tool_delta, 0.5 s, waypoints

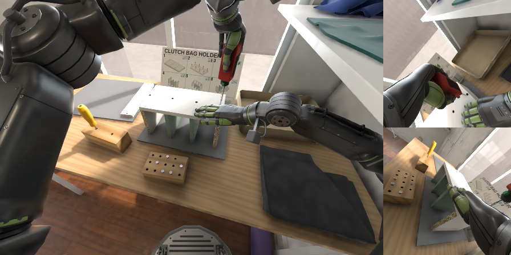R 92 384 337, -17 97 15, -77 -22 59, 29, tips 55 104 75, 27 143 98, 4 154 102, -18 144 98, -39 121 88. L 116 186 436, 0 100 -1, -55 -1 -83, 35, tips 16 -21 124, 21 -72 125, 4 -72 125, -12 -67 121, -27 -68 109. Base. Head 0 47. Camera 524, 0 73 68, 100 0 0

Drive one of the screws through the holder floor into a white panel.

R501490518513502501486t500500500i500499498m502471522r501497503l500499501 L499499502500500500485t503454480i499526492m501514496r501506498l500500500 B500500500 E499500
